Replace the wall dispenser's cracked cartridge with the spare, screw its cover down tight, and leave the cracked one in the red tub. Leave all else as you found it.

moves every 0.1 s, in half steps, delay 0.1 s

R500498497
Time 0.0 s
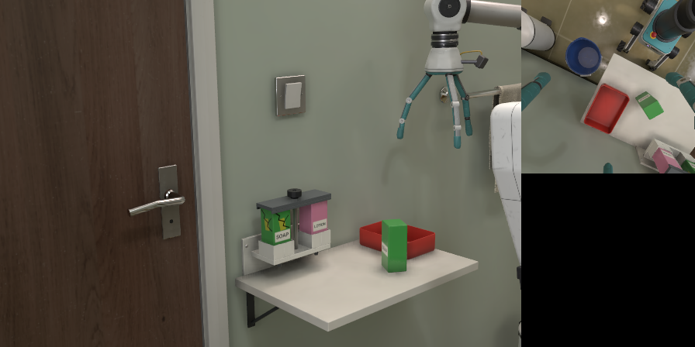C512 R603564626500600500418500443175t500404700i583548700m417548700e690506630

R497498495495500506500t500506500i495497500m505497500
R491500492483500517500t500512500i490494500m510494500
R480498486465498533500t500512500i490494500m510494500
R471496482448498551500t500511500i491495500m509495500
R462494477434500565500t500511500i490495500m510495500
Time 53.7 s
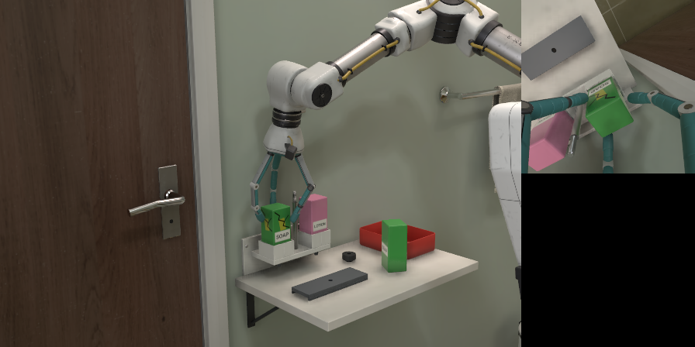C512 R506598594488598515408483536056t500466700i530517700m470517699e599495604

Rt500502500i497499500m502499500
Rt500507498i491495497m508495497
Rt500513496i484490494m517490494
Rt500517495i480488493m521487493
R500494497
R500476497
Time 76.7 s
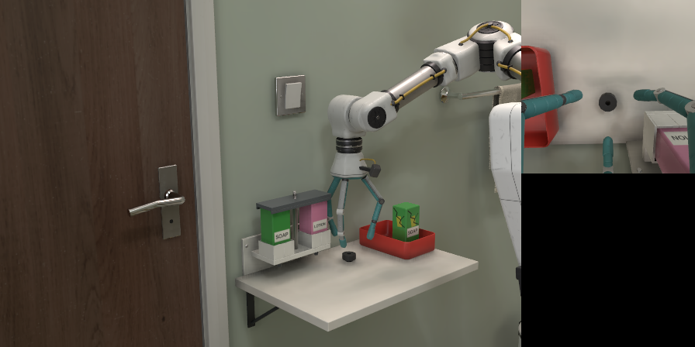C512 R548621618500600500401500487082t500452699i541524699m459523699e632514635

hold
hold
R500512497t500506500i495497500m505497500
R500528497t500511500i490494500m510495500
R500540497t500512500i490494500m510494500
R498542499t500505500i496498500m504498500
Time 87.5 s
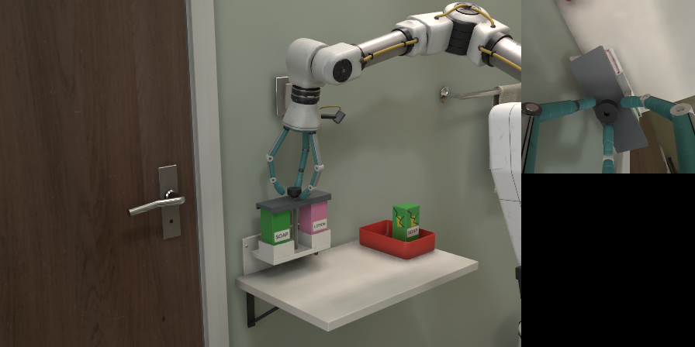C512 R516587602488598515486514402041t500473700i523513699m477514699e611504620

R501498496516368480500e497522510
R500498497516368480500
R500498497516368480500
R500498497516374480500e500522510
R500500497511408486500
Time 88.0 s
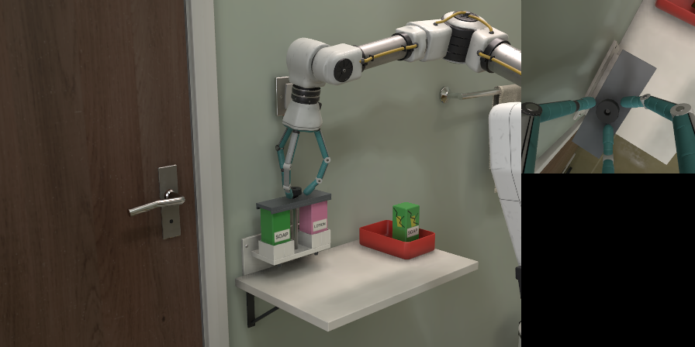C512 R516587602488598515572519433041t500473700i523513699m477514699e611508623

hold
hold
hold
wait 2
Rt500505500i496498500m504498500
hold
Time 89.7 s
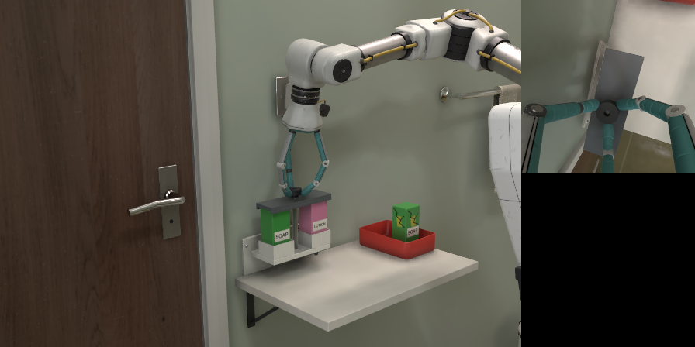C512 R516587602489598515526517405026t500480699i517510698m483509699e611506621

R499496494485632521500i482489493m519490492e500482490
R499496494484634520500e503476487
R499496494484634520500
R499496494485632521500e503472484
R499496494485632521500t500515496m520488491
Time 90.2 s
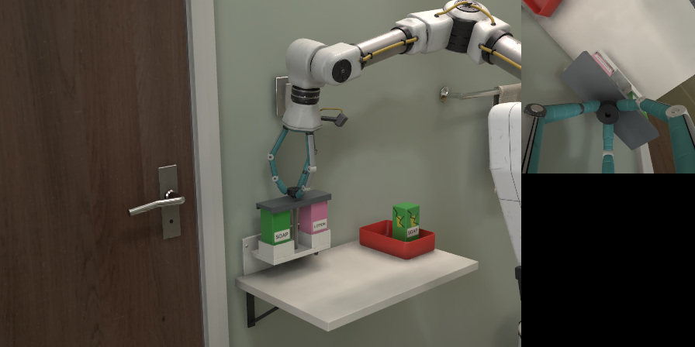C512 R517587603489598515429503430026t500482698i516511698m483510699e611500618

R499496494485632521500
R499496494484634523500e501474483
R498496496484634523500
R498496496487632523500e500468477
R497496495487632523500t500513497i481487493m521486490
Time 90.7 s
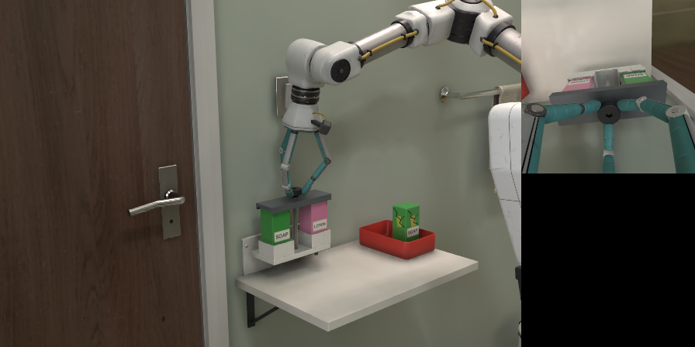C512 R517587602489598515402487517026t500483698i517511699m483511700e611494614

R497496495487632523500t500510498i483489494m517488492e500468474
R498496496485634521500t500508499i485491495m515489493e498466470
R498496496485634521500t500510498i483490493m518488492
R498496496485632521500t500512497i480488492m520487491e498464465
R500496497487632523500t500507499i485491494m514490494
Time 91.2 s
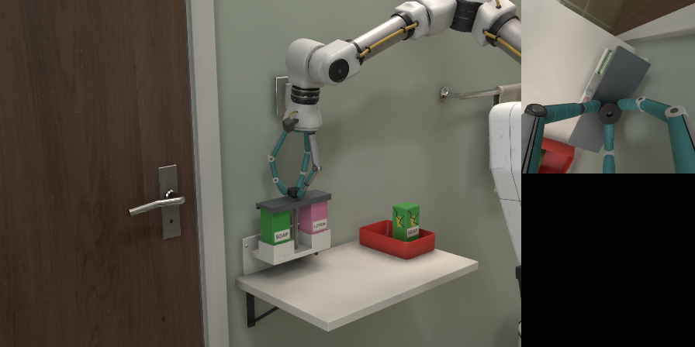C512 R517587602489598514451482586026t500483698i517511700m483511699e611489609

R500496497487632523500m514489494e496462458
R500496497487634523500m513489494
R500496497486634520500i484492494e490464448
R500496497486632520500
R500496497486626520500i483493494m512490495e486464437
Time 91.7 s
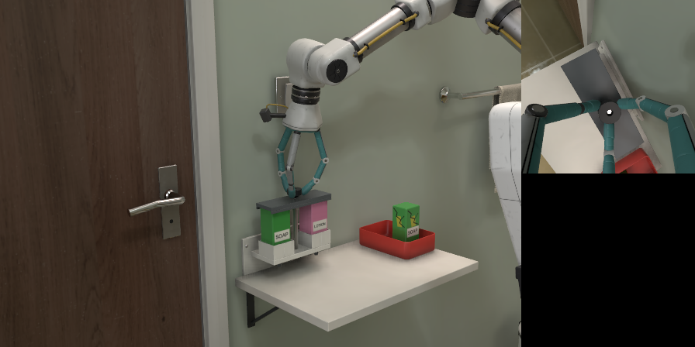C512 R516587602489598515552493585026t500481699i518510700m484511698e609480598

R500496497490590515500
R500496497495550509500t500509498
Rt500510497i482493493
hold
Ri483493494
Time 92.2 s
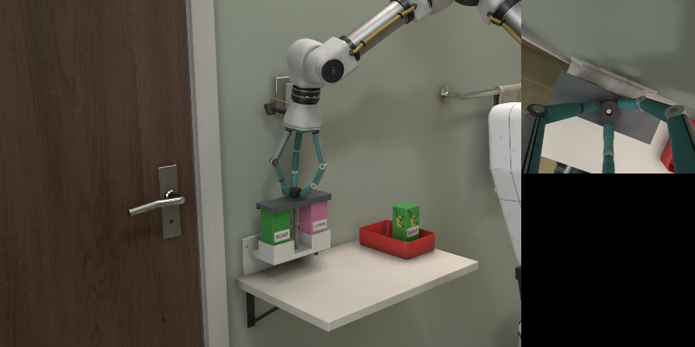C512 R516587602488598514586503550026t500481699i518510700m484510698e608476592

Rt500509498m512491496
hold
hold
R501496496
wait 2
Rt500505499i492497497m506496498
R501496496503496500500t500501500i499500500m500500501
R501496496505476497500t500499500i501500500m499500500
R501498496506450492500t500498500i501501500m499501500e501514521
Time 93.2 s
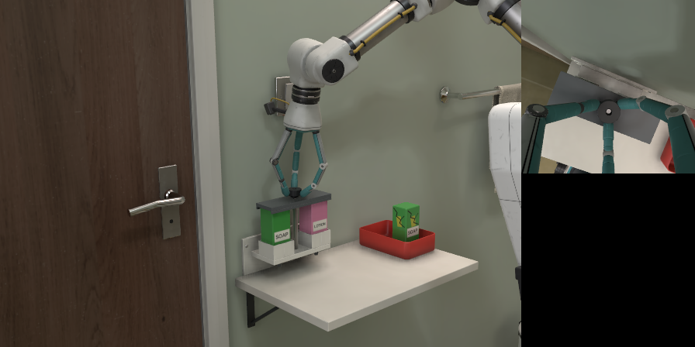C512 R516587602488598515584502553029t500480700i519511700m483510699e608476592

R501500496510418488500t500498499i501501499m498501499
R500500497514392483500t500498500i502501500m498502500
R500498497515376481500t500495500i505501500m495503501e507538555
R500498497516370480500i504501499m496502501
R500498497516370480500
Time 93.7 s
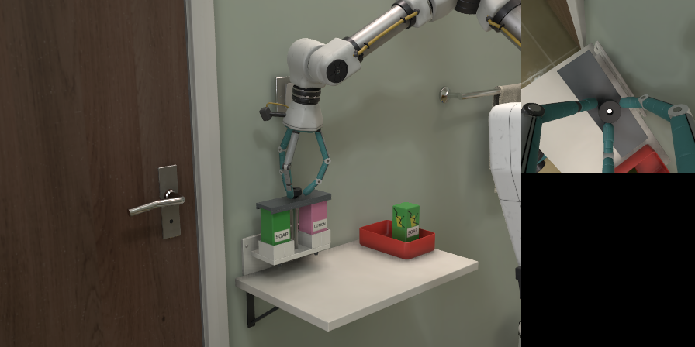C512 R517587602488598515536490593038t500475700i523513700m479513699e610480599

R500498497516368480500i500500499e503540547
R498498499516368480500i499500500
R500498497516368480500e503538538
R500498497516368480500
R500498497516368480500e499538533
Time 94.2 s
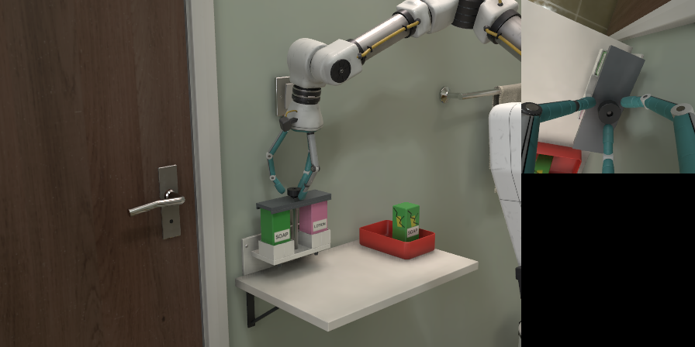C512 R517587602488598515437480575040t500473700i523514699m477513699e612489610

R500498497515368479500
R500498497516368480500e499534527
R500498497516368480500
R500500497518368478500e501530521
R498498496516368480500
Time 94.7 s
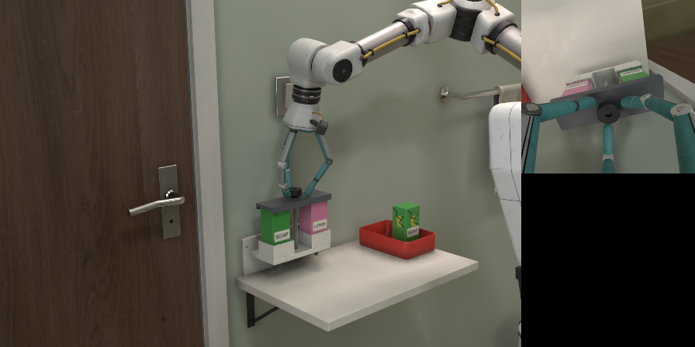C512 R517587602488598515401489490040t500473700i523514699m477513699e612496616

R500500497518368478500e496530517
R500498497516368480500
R500498497516366480500e497528516
R500498497516366480500
R500498497518368478500e500524513
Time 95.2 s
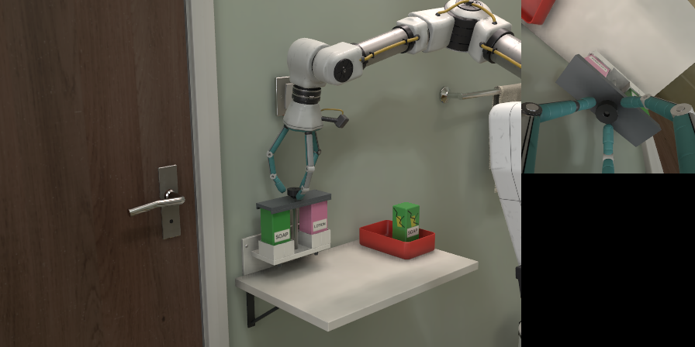C512 R517587602488598515442505419040t500473700i523514699m477513699e612501619

R500498497516368480500
R500498497516368480500e497522510
R500498497516368480500
R500498497516368480500
R500498497518368478500e495524509
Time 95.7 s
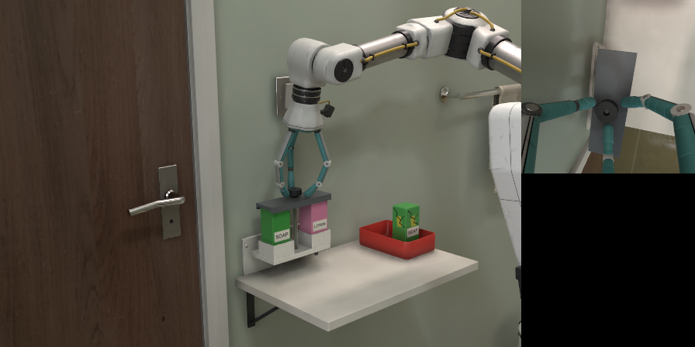C512 R517587602488598515542519411040t500473700i523514699m477513699e611507622

R500498497516374480500
R500498497511408486500e499510504
hold
R500498497
hold
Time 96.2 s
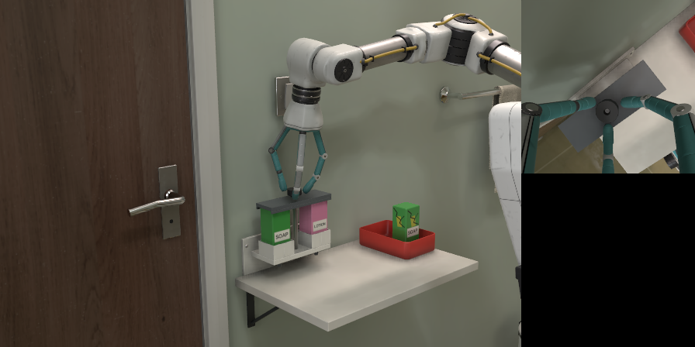C512 R517587602488598515585518451040t500473700i523514699m477513699e611509623

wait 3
Rt500503500i498499500m502499500
Rt500505500i496497500m503498500
Rt500505500m503498500
R500500497500504500500t500505500i496498500m503498500
R500500497497524503500t500501500i496498501m503498501
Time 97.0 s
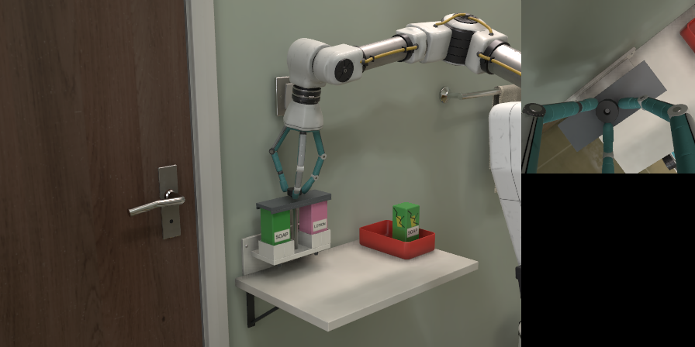C512 R517587602488598515585518451032t500478700i519511699m480511699e611509623

R500500497495550506500t500501499i500500501m499500500
R500498497490582512500t500508498i493496498m506496498e497492495
R500498497487608516500t500515496i485492494m514492495
R500498497486624520500t500516495i482491493m516491494e503482493
R501498496485630521500t500512497i486492495m512493496
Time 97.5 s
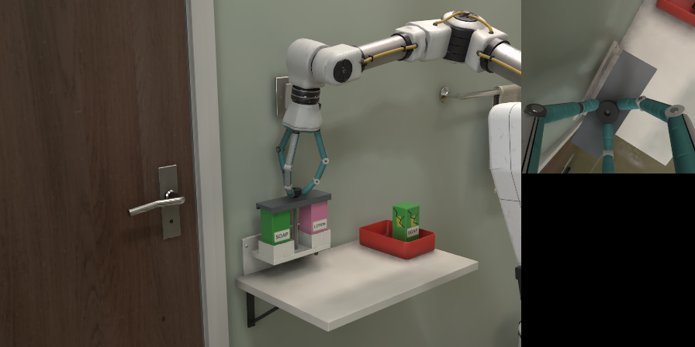C512 R516587602488598515552519416027t500480699i517510699m483510699e611507622

R501498496485632521500i487493495e500480490
R501498496484632520500t500512496i487492495m514492495
R499498494484632520500t500511496i488493495m513493495e502478488
R499498494484632520500i489492496
R499496494485634521500t500512497i487491496m516491494e500474484
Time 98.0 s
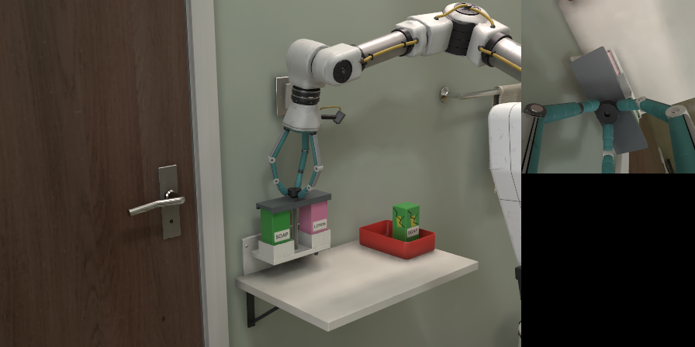C512 R516587602489598515452508413027t500480698i516510698m482510699e611502619

R499496494485634521500t500514497i484490495m518490493
R499496494485634521500t500515496i482489494m520488492e503474484
R499498494484632523500i482488493m520487491
R499498494484632523500e502470481
R498498496484632523500m521487491
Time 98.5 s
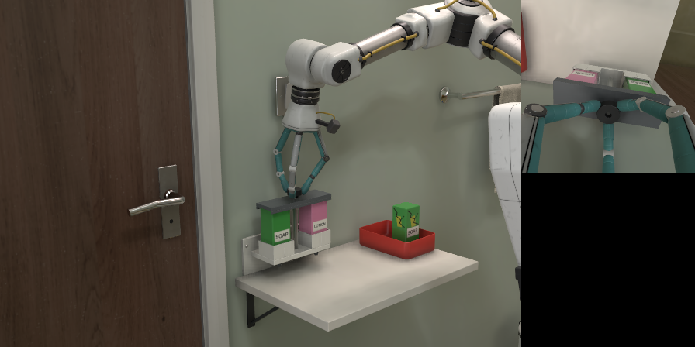C512 R517587602489598515401491489026t500482698i516511699m482511700e611497616

R498496496484632523500e500468477
R498496496485632521500
R498496496485632521500t500512497i481487492m521486490e499468473
R498496496485634521500
R498496496487634523500t500506499i486491494m514488493e500466469
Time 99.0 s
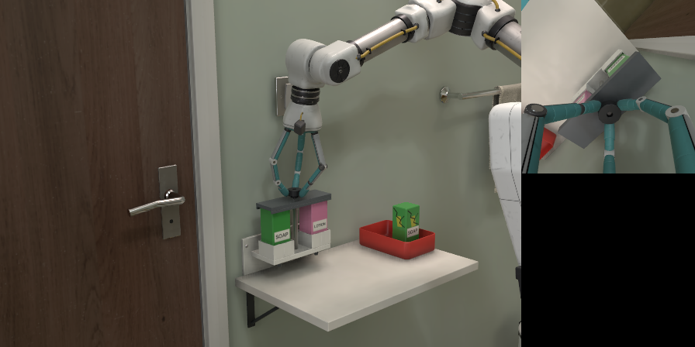C512 R517587602489598515435482574026t500483698i517511699m484512699e611490610

R498496496487634523500
R500496497487632523500t500507499i484491494e497462462
R500498497485632521500t500507499i484492494m513489494
R501498496485632521500e494462454
R501498496485632521500
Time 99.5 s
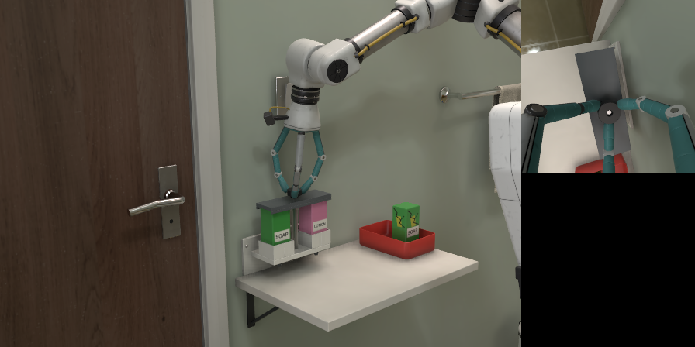C512 R516587602489598515516487598026t500482698i518511700m484511698e610484605

R501498496485634521500i483492493m514489494e490464446
R501498496486626520500t500510497i480491492m515488494e485462436
R500496497491592514500t500512497i478490491m516487494
R500496497497550507500t500513496i476490490m517487493
hold
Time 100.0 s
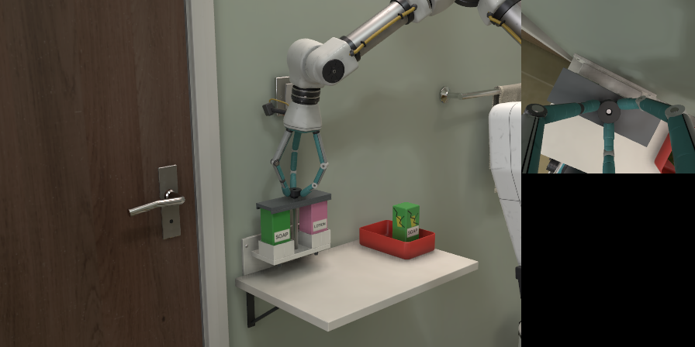C512 R516587602488598515585502552026t500481699i518510700m484510698e608476592

hold
Rt500510497i480492492m514489495
Rt500508498i483494494m511491496
Rt500504499i491497497m506496498
R501498496t500501500i500499500m501500500
R501498496503486497500t500499500i501500500m500501500
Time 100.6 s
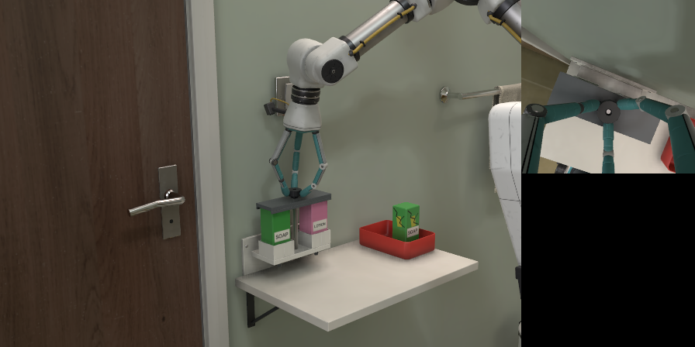C512 R516587602488598515586503550028t500480699i518511700m483510698e608476592

R501498496505464494500t500499500i501501500m499501500
R500500497509434489500t500498499i501501499m498501500e503520531
R500500497511404486500t500498499i502501499m497501500
R500498497514382483500t500497500i503501500e509532549
R500498497515372481500i502501500
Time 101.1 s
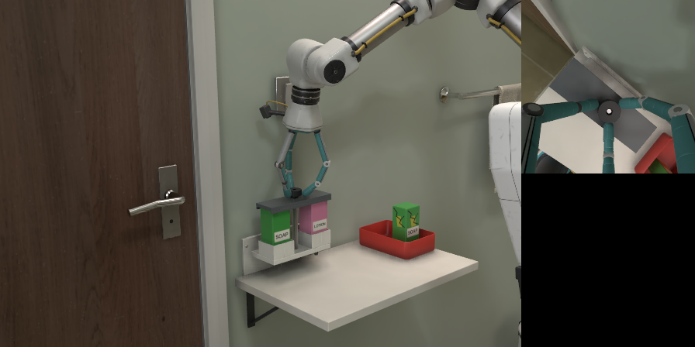C512 R517587602489598515560495580033t500477698i521512699m481512698e609478596

R500498497516370480500t500497500i502501500m499501500
R500498497516368480500t500498500m498501501e505542551
R500498497516368480500m497501501
R500498497516368480500t500499501e503538541
R500498497516368480500
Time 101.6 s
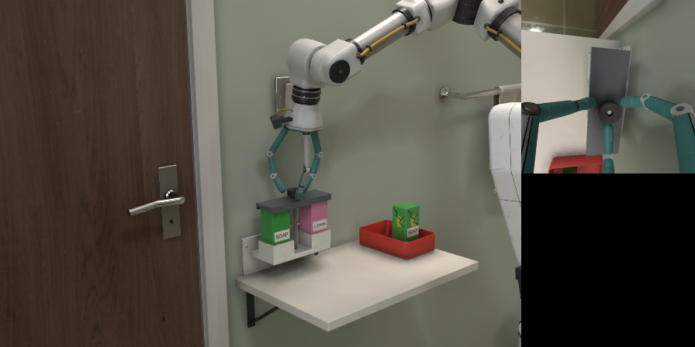C512 R517587602488598515462481590040t500474699i523514699m478513699e611487608

R500498497516368480500e499534530
R498500496515368479500
R500498497515368479500
R500498497516368480500e499536527
R500498497516368480500
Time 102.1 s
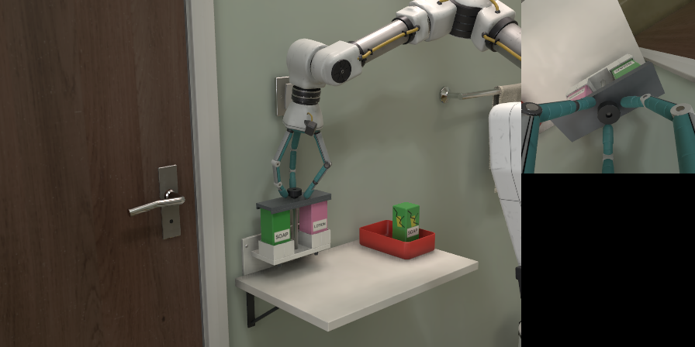C512 R517587602488598515403486519040t500473700i523514699m477513699e612494615

R500498497516368480500e499530520
R500498497516368480500
R498498499516366480500e500528518
R500498497516366480500
R498498496516366480500
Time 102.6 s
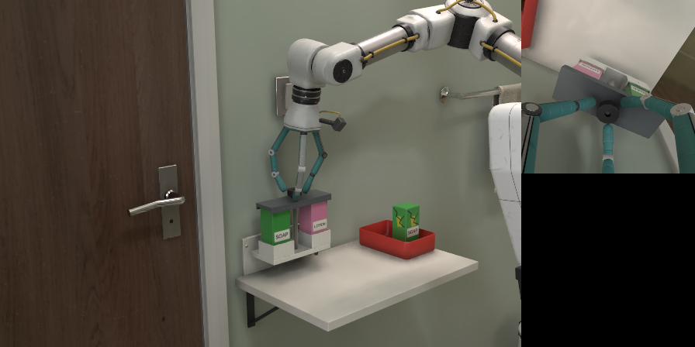C512 R517587602488598515421500438040t500473700i523514699m477513699e612499618

R498500496518368478500e496530515
R500500497518368478500
R500498497516368480500e497522510
R501498496516368480500
R500498497516368480500e500520510
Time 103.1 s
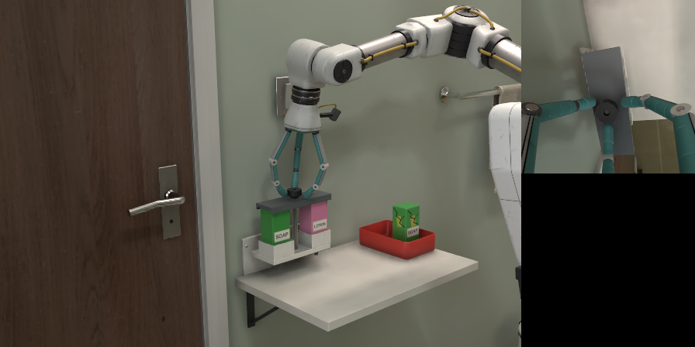C512 R516587602488598515515517402040t500473700i523514699m477513699e611505621

R500498497516368480500
R500498497516368480500e498520509
R500498497514390483500
R500498497509430489500
R500498497
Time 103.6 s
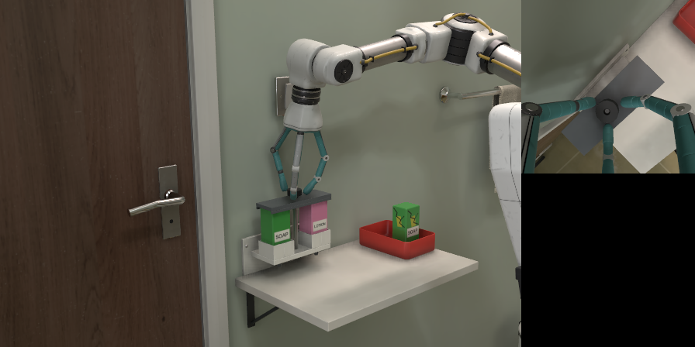C512 R517587602488598515583518447040t500473700i523514699m477513699e611509623

hold
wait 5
R497500497
hold
hold
R500498497
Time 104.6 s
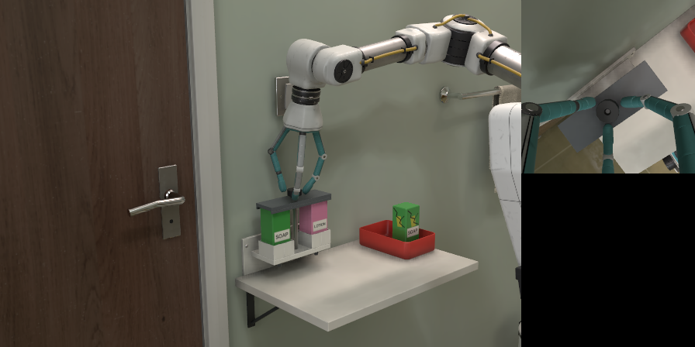C512 R516587602488598515585518451040t500473700i523514699m477513699e611509623

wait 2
Rt500505500i496498500m503498501
hold
Rt500505500i496498500m504498500
R500500497500504500500t500504500i496498500m505498500
R500500497497524503500t500501500i500499500m502499500
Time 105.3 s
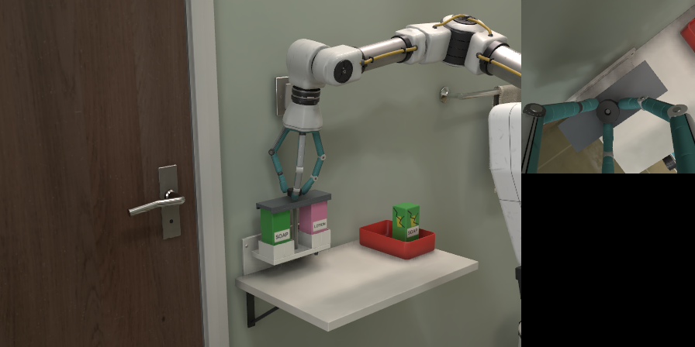C512 R516587602488598515585518451030t500479700i519511699m482511700e611509623

R500500497494550508500t500507498i493495498m508495498e500494497
R500498497490582512500t500513495i485491494m515491494
R500498497487608516500t500517494i479490492m519488492e502480491
R501498496485624519500
R501496496486630520500
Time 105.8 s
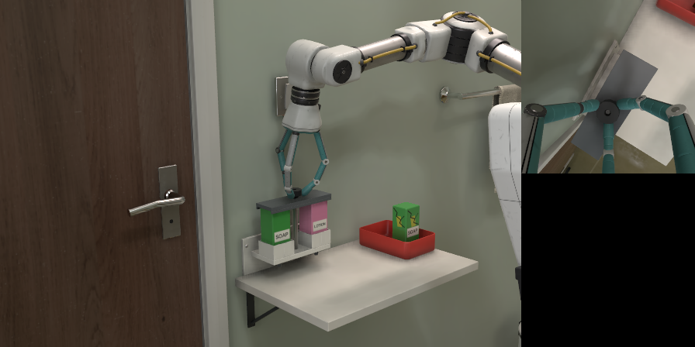C512 R516588602489598515543518412026t500480699i517510698m484510699e611506622

R501498496485632521500e503482493
R501496496485632521500i482491494
R501496496485632521500e502478488
R499496494484632520500
R499496494485632521500i484489494m521488491e503476487
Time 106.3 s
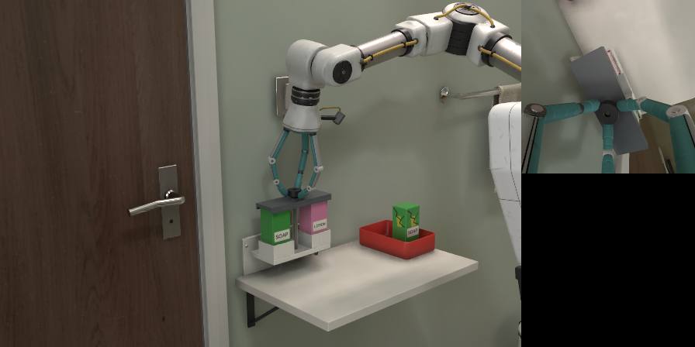C512 R516588603489598515452508413026t500481698i516511698m483510700e611502619

R499496494485634521500
R499496494485634521500e503472484
R499498494484634523500
R499496494484632523500e502470481
R499496494484632523500t500513497m521487490
